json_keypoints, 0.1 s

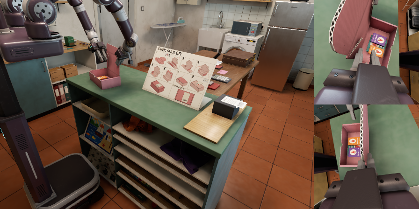R 492 -84 156, -1 65 -76, 100 2 -1, 7. L 480 81 141, 3 -64 -77, -100 -3 -1, 24. Base. Camera -202 -1117 551, 63 60 -50, 71 -71 4
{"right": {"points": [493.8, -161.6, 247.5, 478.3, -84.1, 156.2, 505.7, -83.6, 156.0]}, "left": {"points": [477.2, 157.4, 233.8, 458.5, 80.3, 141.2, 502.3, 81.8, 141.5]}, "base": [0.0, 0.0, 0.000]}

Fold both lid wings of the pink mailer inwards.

{"right": {"points": [493.1, -160.3, 247.5, 480.2, -83.3, 155.9, 500.2, -82.8, 155.7]}, "left": {"points": [477.9, 158.2, 234.5, 459.1, 80.8, 142.0, 503.1, 82.2, 142.4]}, "base": [0.0, 0.2, 0.000]}
